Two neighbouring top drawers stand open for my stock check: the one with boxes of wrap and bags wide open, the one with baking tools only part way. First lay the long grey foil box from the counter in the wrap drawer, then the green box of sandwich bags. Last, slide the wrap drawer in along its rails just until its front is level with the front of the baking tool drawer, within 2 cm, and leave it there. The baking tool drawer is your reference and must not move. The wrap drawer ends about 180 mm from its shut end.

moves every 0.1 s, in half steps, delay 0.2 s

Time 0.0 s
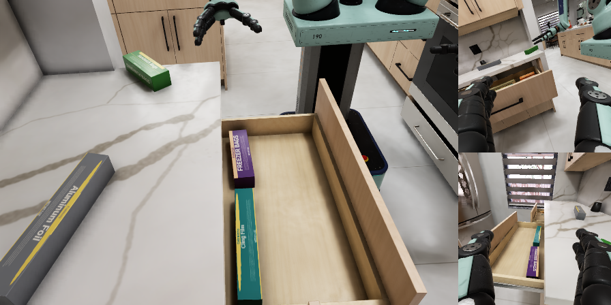C542 R494596497514516402401503487152t500408677i515590678m485590678e494497574 L642604458402516514518525595152t500592677i515409678m485409678e720525505

hold
R497500494t500504500i500497500m500497500
R493500487500502500500t500507500i500493500m500493500
R484500474503504500500t500510500i500490500m500490500
R474500461503506500500t500510500i500489500m500489500
R466498446503506500500t500509500i500490500m500490500
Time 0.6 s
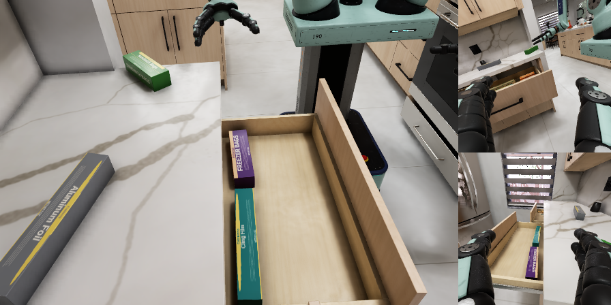C542 R492596494512517402401504488145t500415677i515583679m485583679e495497572 L642604458402516514518525595152t500592677i515409678m485409678e720525505

R457500433506508500500t500507500i500490500m500490500
R450500423507510502500t500506499i500490499m500490499
R448498418507512502500t500506499i500490499m500490499
R445498415507514499500t500507500i500489500m500489500
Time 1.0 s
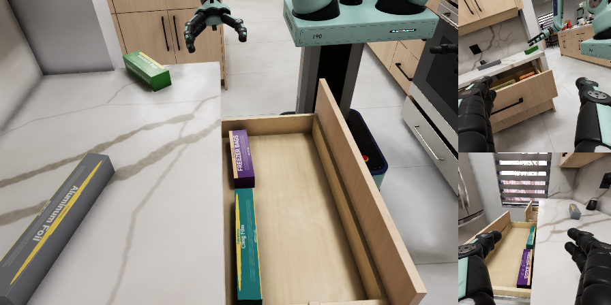C542 R484596480508520402400504493122t500425677i515570678m485570678e495497567 L642604458402516514518525595152t500592677i515409678m485409678e720525505

R444498413507514499500t500508500i500489500m500489500
R444498413507512502500t500508500i500489500m500489500
R445498415507512502500t500508500i500495500m500495500
R445498415507514502500t500508500i500495500m500495500e494514470
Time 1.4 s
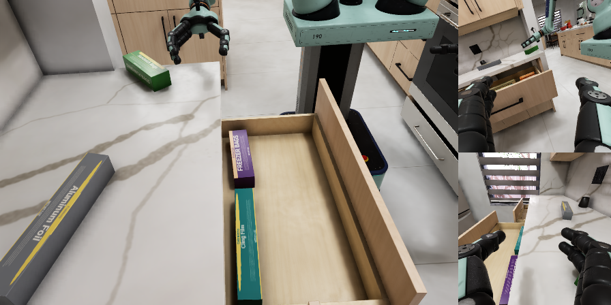C542 R472596462500524403400504501100t500434677i515557678m485557678e494499560 L642604458402516514518525595152t500592677i515409678m485409678e720525505

R444496413507514502500t500509500
R444498413508514500500t500500501i500496500m500496500
R444498413508514500500t500510500i500489500m500489500
R444496413507514502500t500499500i500499500m500499500
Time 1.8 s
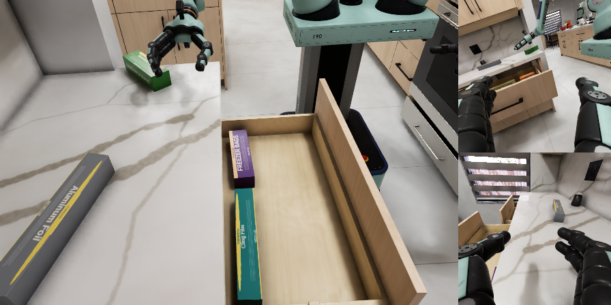C542 R460596443492529405401504510087t500443677i515553678m485553678e493503552 L642604458402516514518525595152t500592677i515409678m485409678e720525505

R444496413507512502500t500503499i500502500m500502500
R445496415507512502500
R445498415507514502500t500501500e490536454
R444496413507514502500t500501500
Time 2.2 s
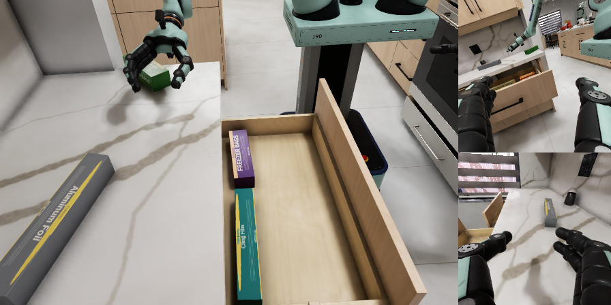C542 R448595424484533407402503518084t500445677i515551678m485551678e491509543 L642604458402516514518525595152t500592677i515409678m485409678e720525505

R442496415506514500500
R445496417506512500500
R448498420507512502500
R454496431506510500500
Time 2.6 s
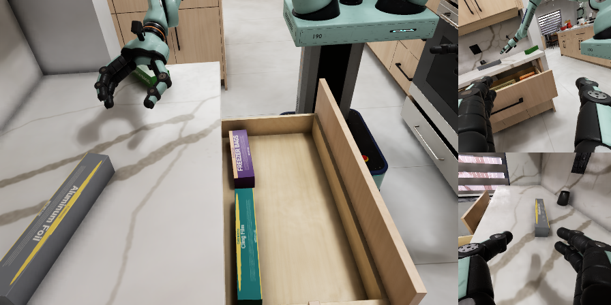C542 R436595406477537410403502526084t500446677i515552678m485552678e489519532 L642604458402516514518525595152t500592677i515409678m485409678e720525505

R464498444504508502500
R470498462504506502500
R478498474501506501500
R482496487e492524494
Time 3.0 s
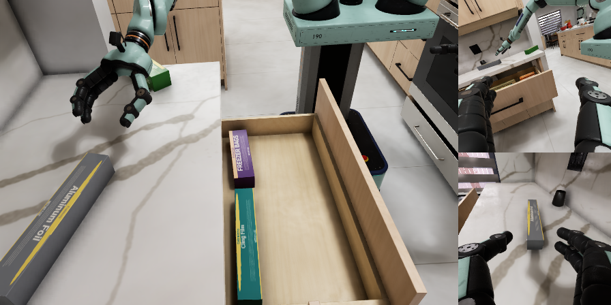C542 R429595393472541413405500531084t500446677i515552678m485552678e486531526 L642604458402516514518525595152t500592677i515409678m485409678e720525505

R493496493
hold
R497498500
hold
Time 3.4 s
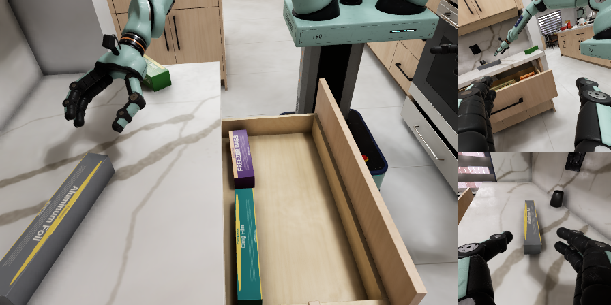C542 R427594391470540414406500533084t500446677i515552678m485552678e485534526 L642604458402516514518525595152t500592677i515409678m485409678e720525505

Ri500499500m500499500
R497504497t500504500i500496500m500496500
R496512490t500505500i500495500m500495500
R495526480t500505500i500495500m500495500e512522469
R491538470t500505500i500495500m500495500e521532453
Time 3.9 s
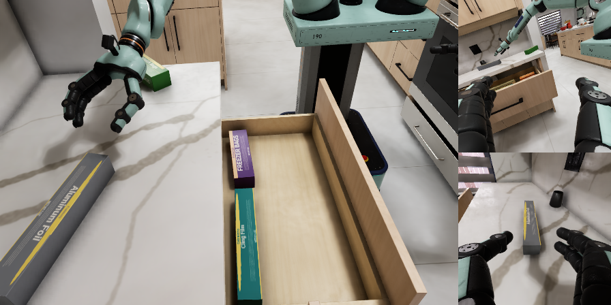C542 R427596390470540414406500533078t500449677i515550678m485550678e485535525 L642604458402516514518525595152t500592677i515409678m485409678e720525505

R490548457t500505500i500495500m500495500e529550440
R486558453t500505500e531572430
R488558451500502500500t500514498i500490499m500490499e532582432
R489548456t500502500i500498500m500498500e532584443
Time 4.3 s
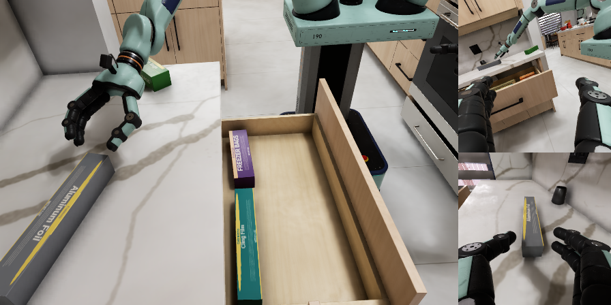C542 R425606383471541414405500532067t500454677i515544678m485544678e490546512 L642604458402516514518525595152t500592677i515409678m485409678e720525505

R491534467t500498500i500501500m500501500e524574456
R494526479t500493501e516558474
R496512487t500496500e508536485
R497506494t500499500e503518497
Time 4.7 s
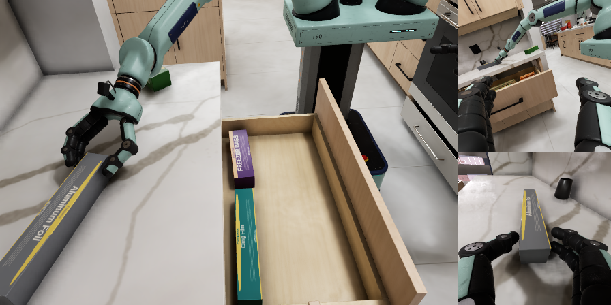C542 R423614375470541414406501533064t500456676i515542678m485542678e496560503 L642604458402516514518525595152t500592677i515409678m485409678e720525505

hold
hold
R499498501501500501500t500504500i500496500m500496500
Rt500507500i500493500m500493500
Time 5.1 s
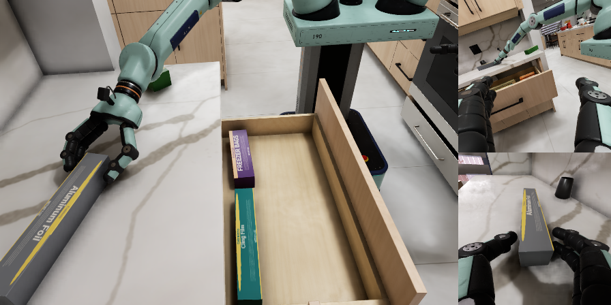C542 R423615375470541414406500533066t500455676i515543678m485543678e496563502 L642604458402516514518525595152t500592677i515409678m485409678e720525505

Rt500510500i500490500m500490500
Rt500511500i500489500m500489500
R500500500i500489500m500489500
Rt500507498i500496499m500495499
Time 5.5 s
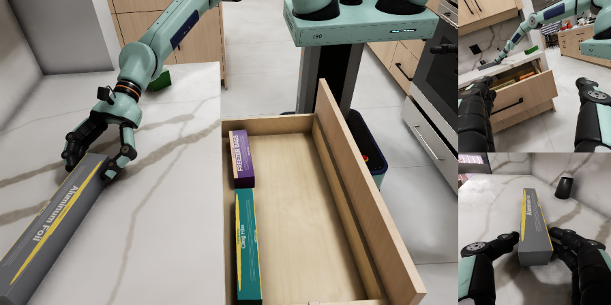C542 R423615375470541414406500533049t500463677i515535678m485535678e497563502 L642604458402516514518525595152t500592677i515409678m485409678e720525505

Rt500518494i500489496m500488496
Rt500529489i500482493m500480493
Ri500481494
Rt500529490i500478494m500477493
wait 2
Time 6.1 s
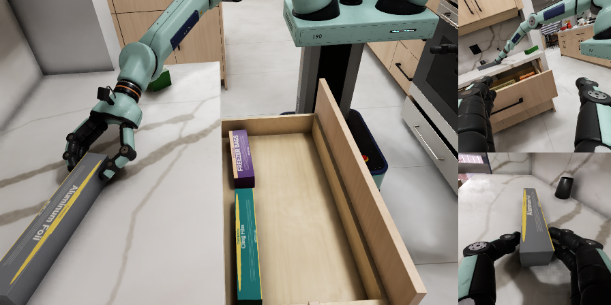C542 R423615375470541414406499533045t500466676i515533677m485534678e497563502 L642604458402516514518525595152t500592677i515409678m485409678e720525505

R500490503499500499500
R500480503497500500500
R503462506496500501500
R507450507493500501500
R514434512493500501500
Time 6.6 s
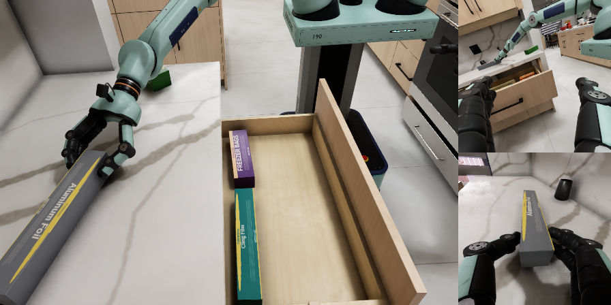C542 R423611375470540413406500533045t500466676i515533678m485533677e495558504 L642604458402516514518525595152t500592677i515409678m485409678e720525505

R523432516496500501500
R528438518
R528452518e477452546
R521466513e486466532
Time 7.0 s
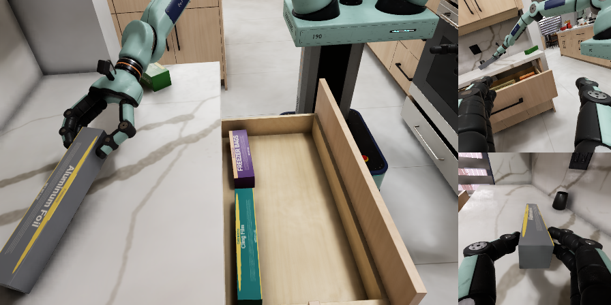C542 R427598378469537412406500534044t500466676i515533678m485533677e490544513 L642604458402516514518525595152t500592677i515409678m485409678e720525504

R514478509e497476517
R507488504
hold
R499498499497498500500
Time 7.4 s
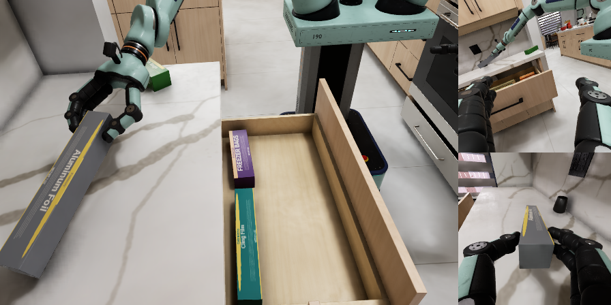C542 R430593381469537412406500533045t500466676i515533678m485533677e489539517 L642604458402516514518525595152t500592677i515409678m485409678e720525505

R499498499
hold
hold
hold
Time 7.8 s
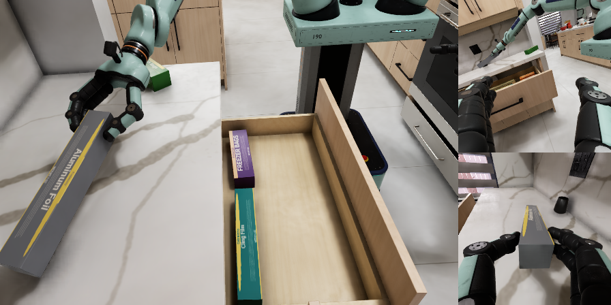C542 R431593381470537412405500533045t500466676i515533678m485533677e489539517 L642604458402516514518525595152t500592677i515409678m485409678e720525505

R508496500e509488492
R518494502e522472491
R532486505499498501500e533454488
R546486509499496501500e539446489
R560482512497494500500e546436493
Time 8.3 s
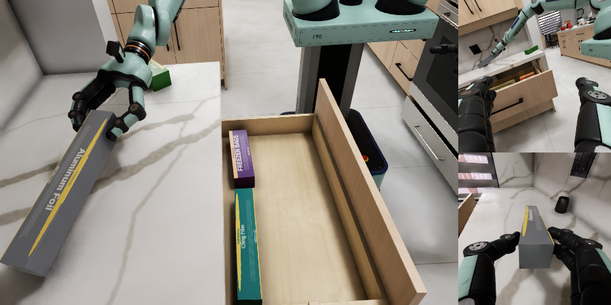C542 R433593381470536412405501532045t500466676i515533678m485533677e492533516 L642604458402516514518525595152t500592677i515409678m485409678e720525505

R574482515497494500500e550434497
R587480517500494500500
R597484519500492500500
R601490520500492500500
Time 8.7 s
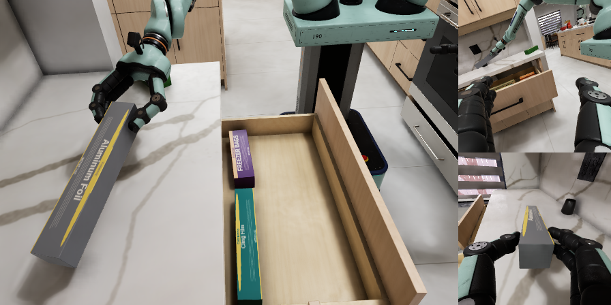C542 R447589384474535410404501528045t500466676i515533678m485533677e503519516 L642604458402516514518525595152t500592677i515409678m485409678e720525505

R601498520500492500500
R604504518499490501500
R604510518499490501500e535468505
R604516518500490500500
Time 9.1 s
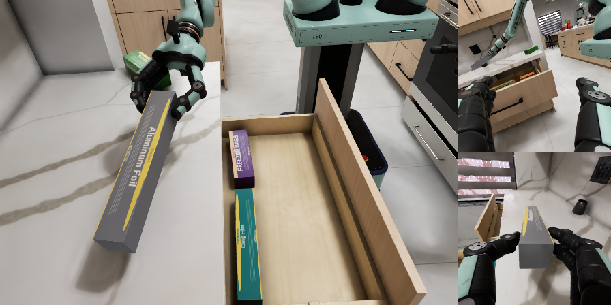C542 R468588389479536409403500523045t500466676i515533678m485533677e513508517 L642604458402516514518525595152t500592677i515409678m485409678e720525505

R603520519499490499500
R601522518499490499500i500477493m500478495
R601526518500492500500
R598532518499492501500
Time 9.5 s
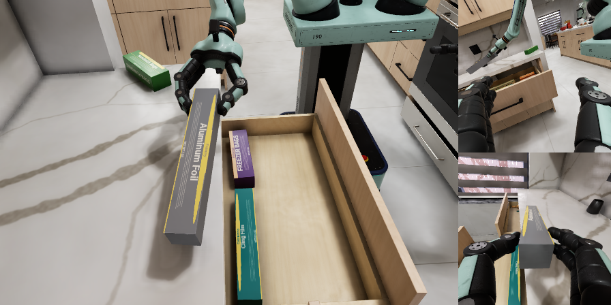C542 R490591393485536408401500516045t500466676i515533678m485533677e521503517 L642604458402516514518525595152t500592677i515409678m485409678e720525505

R596540517497492500500e526502481
R589548516499492499500e521510475
R586556516500492500500e522516468
R580564515499492501500
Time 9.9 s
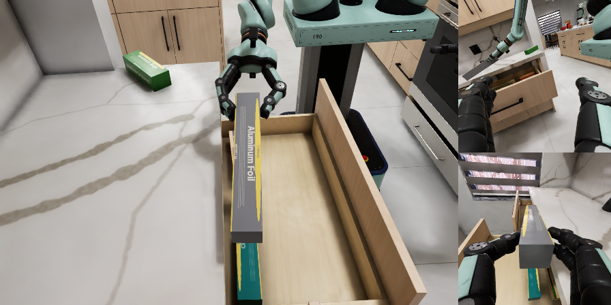C542 R511599397490535407401500511045t500466676i515533678m485533677e527503513 L642604458402516514518525595152t500592677i515409678m485409678e720525505

R573570514497494500500
R559570511499494499500
R548566510
R534558507497496500500
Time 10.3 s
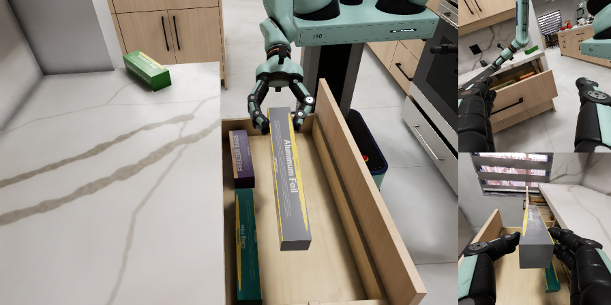C542 R528613400494536407400500506045t500466676i515533678m485533677e533510504 L642604458402516514518525595152t500592677i515409678m485409678e720525505

R525548507
R514534503
R510520502
R504510502
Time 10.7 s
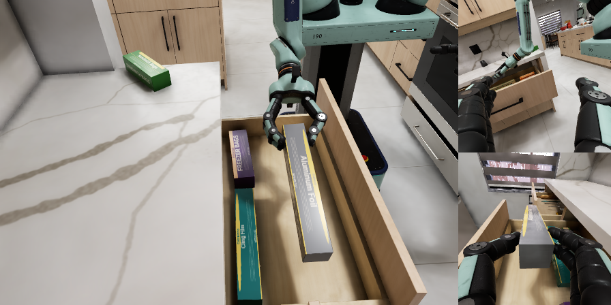C542 R534625402497535407400500504045t500466676i515533678m485533677e536517497 L642604458402516514518525595152t500592677i515409678m485409678e720525505

R501502501
hold
hold
hold
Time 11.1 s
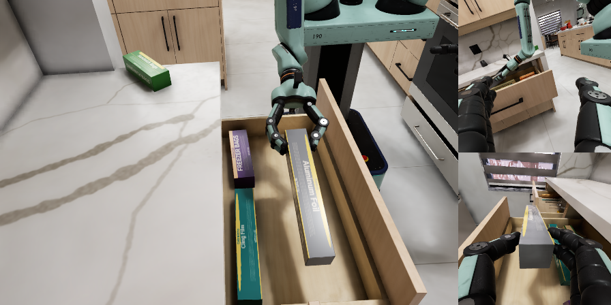C542 R535627402497535407400500504045t500466676i515533678m485533677e536518496 L642604458402516514518525595152t500592677i515409678m485409678e720525505

R500508500
R500522500
R500540500e496532481
R500554500e494546476
R501570501e498560469
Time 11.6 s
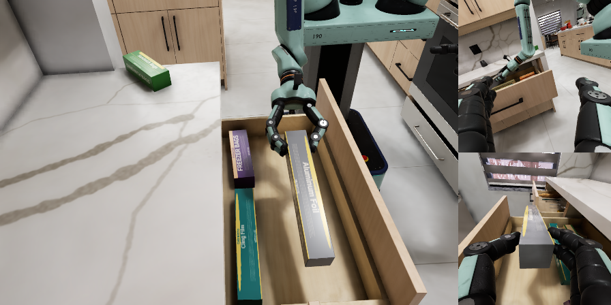C542 R535630402497535407400500504045t500466676i515533678m485533677e536522494 L642604458402516514518525595152t500592677i515409678m485409678e720525505

R503582500e500572465
R503582500500498500500
R500574500
R501558501
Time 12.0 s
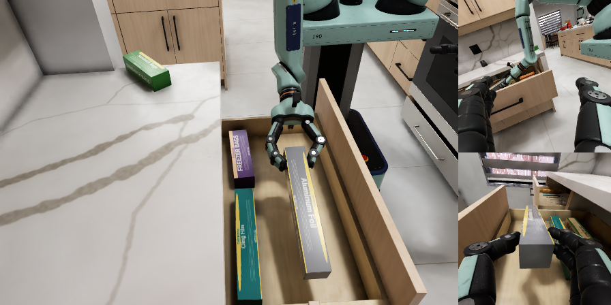C542 R535646402497536407400500504045t500466676i515533678m485533677e536537487 L642604458402516514518525595152t500592677i515409678m485409678e720525505

R500548503
R500542500i500476492
R501544501
R501544501
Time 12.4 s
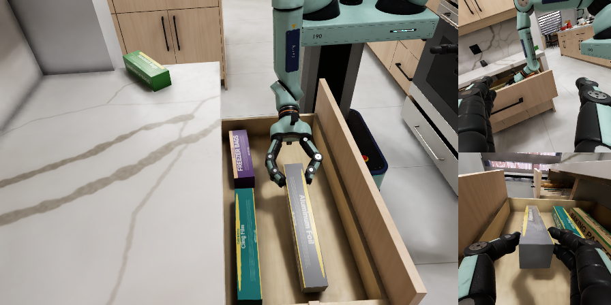C542 R535659402497536407400500503045t500466676i515533678m485533677e537547484 L642604458402516514518525595152t500592677i515409678m485409678e720525505

R499542501
R499534501
R500526500
R501514501
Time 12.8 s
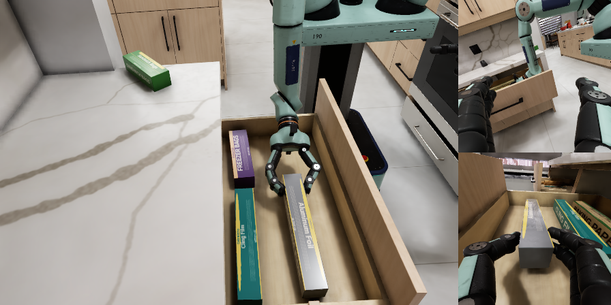C542 R535667402497535406400500503045t500466676i515533677m485533678e537556482 L642604458402516514518525595152t500592677i515409678m485409678e720525505

R500504500503500500500
hold
hold
R500500500
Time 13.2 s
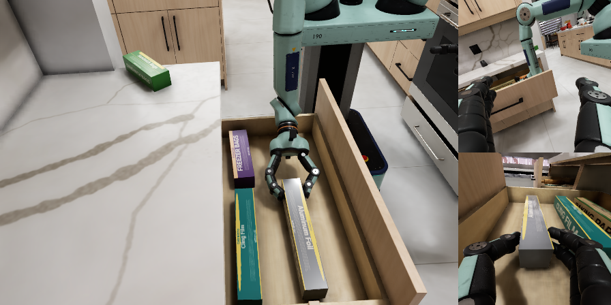C542 R535670402497535406400500503045t500466676i515533677m485533678e537558482 L642604458402516514518525595152t500592677i515409678m485409678e720525505

R500504500
R500510500
R500512500
R500512500
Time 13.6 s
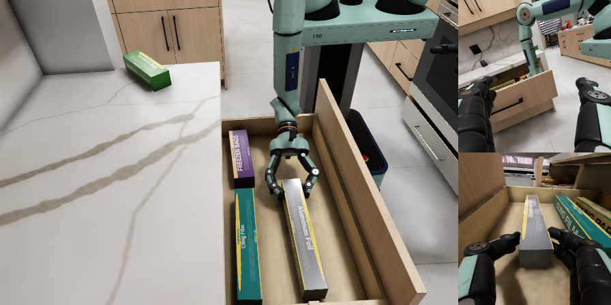C542 R535671402497535406400500503045t500466676i515532677m485533678e537559481 L642604458402516514518525595152t500592677i515409678m485409678e720525505

R500512500504500499500
R500512500
R500512500
R500500500
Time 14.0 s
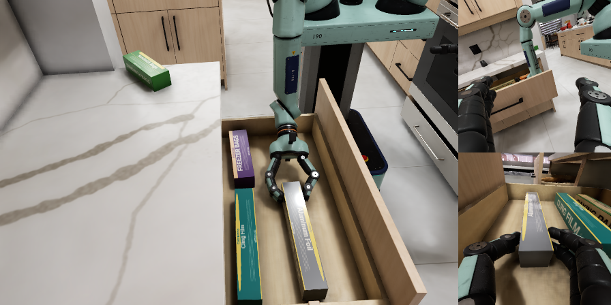C542 R535673402498536407400501503045t500466676i515532677m485533678e537560481 L642604458402516514518525595152t500592677i515409678m485409678e720525505

hold
R500500500
Rt500528491i500478493m500477492
hold
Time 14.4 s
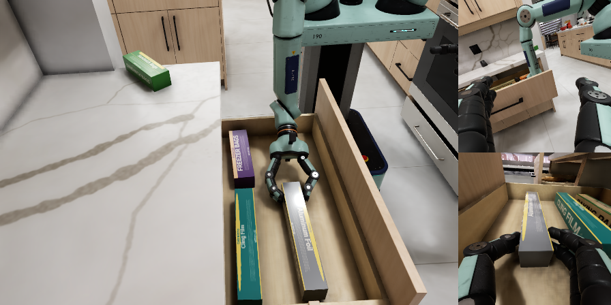C542 R535673402498536407400500503045t500466676i515532677m485533678e537560481 L642604458402516514518525595152t500592677i515409678m485409678e720525504

hold
R500500500500500500500t500522493i500482495m500481494
Rt500509498i500493499m500493498
R499500501500502500500t500499500i500500501m500501500
Ri500501500
Rm500501500
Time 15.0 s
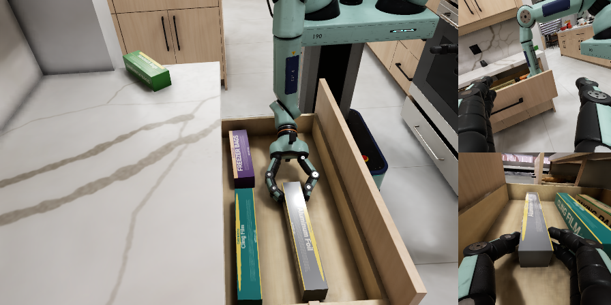C542 R536673402498536407400500502046t500465676i515533677m485534678e538560481 L642604458402516514518525595152t500592677i515409678m485409678e720525505

Rt500501500i500501500m500501500
Rt500499500i500502500m500502500
R500500500i500502500m500502500
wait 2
R500498500t500499499
R500490503t500495500i500504500m500505500
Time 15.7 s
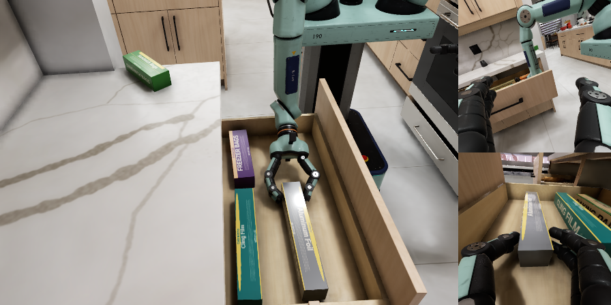C542 R535673402497536407400500503053t500462676i515536677m485537678e538560481 L642604458402516514518525595152t500592677i515409678m485409678e720525505

R500478506i500505500
R501462510
R501446513t500499501m500501500
R496428520501498501500t500497501i500504501m500504500
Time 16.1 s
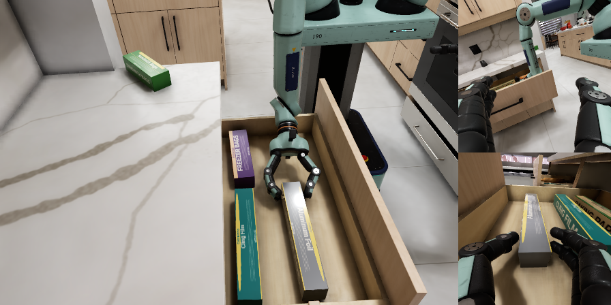C542 R535669403497536407400500503061t500457676i515540677m485541678e538556482 L642604458402516514518525595152t500592677i515409678m485409678e720525504

R492414527504496502500t500493501i500507501m500507500
R485408536507494504500t500490500i500510501m500510500
R476406544510494505500t500489500i500512500m500511500e474390551
R470408550512492508500t500491500i500510500m500509500e467388564
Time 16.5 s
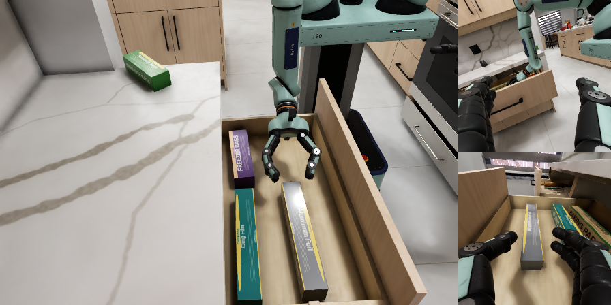C542 R534651409499538408400499501073t500451677i515547678m485547678e536537487 L642604458402516514518525595152t500592677i515409678m485409678e720525504

R464410553512490508500t500494500e468390574
R460412554514488509500
R454416554515488508500
R449420556515488508500
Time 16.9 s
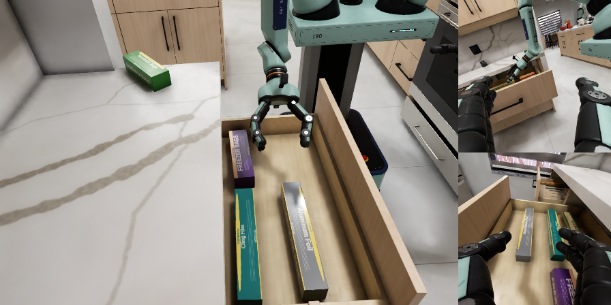C542 R526632420502547412400493494091t500442677i515556678m485556679e530514502 L642604458402516514518525595152t500592677i515409678m485409678e720525504

R443426559517488509500
R437432559517488509500
R431440558517488509500
R429450556517488509500
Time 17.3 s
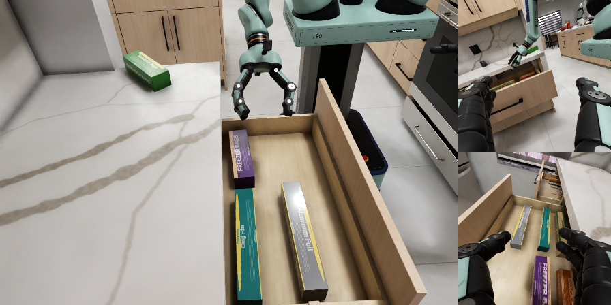C542 R515617432506556418402488485091t500442677i515556678m485556678e523496523 L642604458402516514518525595152t500592677i515409678m485409678e720525504

R433458551515490508500
R436466546514490509500e471480574
R439472540512492508500e474486563
R439478540511492506500
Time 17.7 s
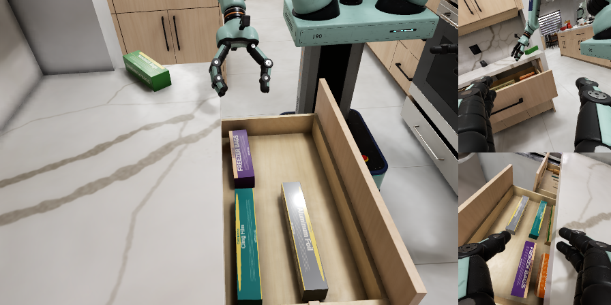C542 R501608443508565424405483475091t500442677i515556678m485556678e517489541 L642604458402516514518525595152t500592677i515409678m485409678e720525504

R443480539511492506500
R441484539512492508500
R438486539512492508500
R429488544512490508500
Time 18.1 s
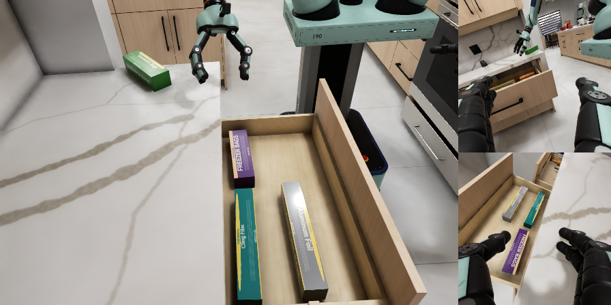C542 R488603452509571430407481469091t500442677i515556678m485556678e515487549 L642604458402516514518525595152t500592677i515409678m485409678e720525505

R419486551515490508500
R410484556517490509500
R410484556517488509500
R410486556517488509500
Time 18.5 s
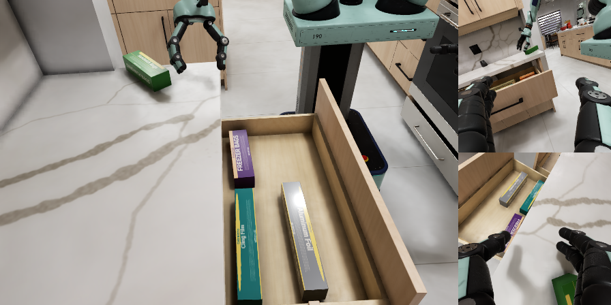C542 R471600462509578439411479460092t500442677i515556678m485556678e514487551 L642604458402516514518525595152t500592677i515409678m485409678e720525505

R410488556517488509500
R410486556515488510500
R409484555515488510500
R413486554515490510500
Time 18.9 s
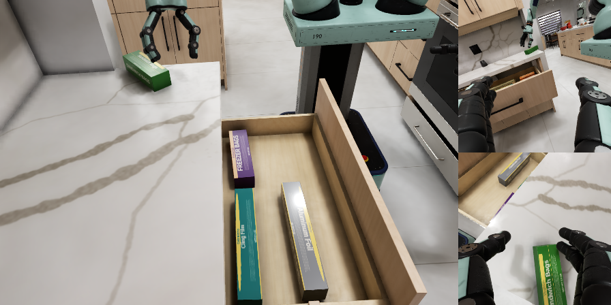C542 R452597475508586449416478450092t500442677i515556678m485556678e510490549 L642604458402516514518525595152t500592677i515409678m485409678e720525505

R416488551514490509500
R425488546512492508500
R438490539511492506500
R455492528508494506500
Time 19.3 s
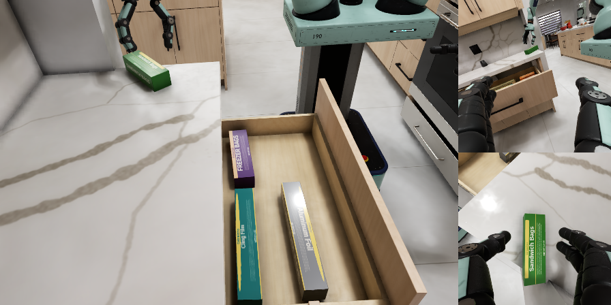C542 R434595486506591458422478442092t500442677i515556678m485556678e505495546 L642604458402516514518525595152t500592677i515409678m485409678e720525505

R471494519507496504500
R483496511
hold
hold
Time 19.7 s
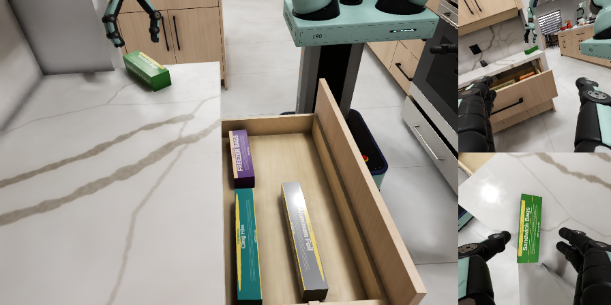C542 R427593490505593463424479438092t500442677i515556678m485556678e502498545 L642604458402516514518525595152t500592677i515409678m485409678e720525505

hold
hold
R503508497m500501500
R504518496t500501500i500499500m500499500
R507534490t500504500i500496500m500496500
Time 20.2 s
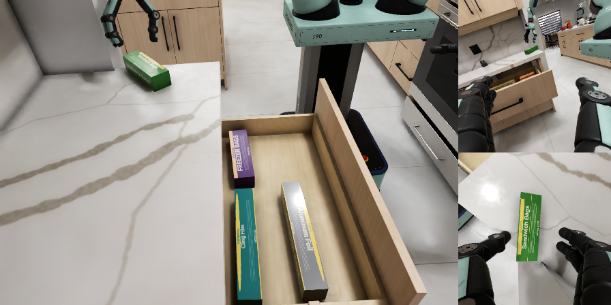C542 R427594490504593463424479438092t500442677i515556678m485556678e502498544 L642604458402516514518525595152t500592677i515409678m485409678e720525505

R510544488
R513556485500502500500t500504500i500496500m500496500
R515564484t500504500i500495500m500495500
R513560485t500504500
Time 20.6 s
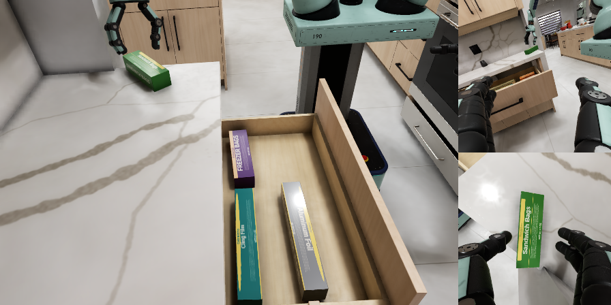C542 R428601488505593463424479438085t500445677i515553678m485553678e501500542 L642604458402516514518525595152t500592677i515409678m485409678e720525505

R510550488t500504500i500496500m500496500
R506534492t500503499
R506522495t500511499i500491499m500491499
R503510497t500501500i500499500m500499500
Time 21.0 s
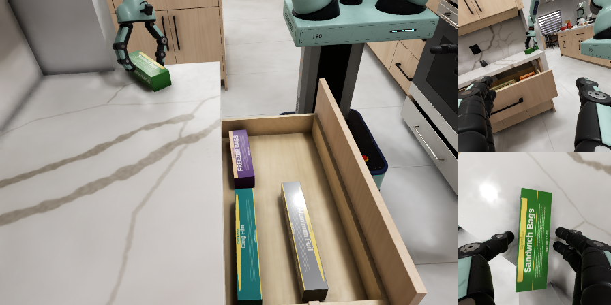C542 R431614485505593463424480439077t500450677i515549678m485549678e499504538 L642604458402516514518525595152t500592677i515409678m485409678e720525505

Rm500501500
hold
Rt500503500i500497500m500497500
Rt500508500i500493500m500493500
